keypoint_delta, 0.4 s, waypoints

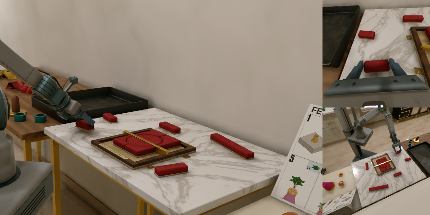R -276 469 1488, 50 67 54, 73 0 -68, 76. Base. Camera 515, 1 27 96, 100 -4 0

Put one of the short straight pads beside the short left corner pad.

R545460465451501503472501548 B500500500
